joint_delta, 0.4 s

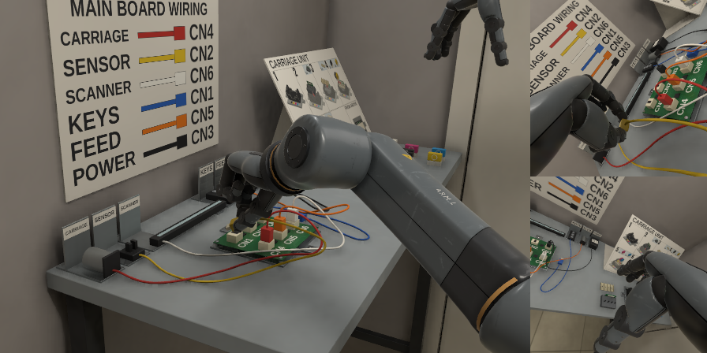R joints 92 51 -61 123 71 -98 89, 505 12 309, 0 0 -100, 100 0 0, 96, tips 17 -13 122, 29 106 124, 6 107 125, -18 107 121. L joints -4 50 3 117 38 -45 4, 591 400 95, 43 9 -90, -88 26 -39, 0, tips 11 -35 123, 25 -59 124, 6 -44 65, -13 -41 58. Torso joints 607. Base. Camera 49 827 378, 72 -62 -31, -65 -76 3

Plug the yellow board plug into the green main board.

R500500500500500501500500 L635402490441438317775501t508475490i498524488m500499499r500500500 B500500500
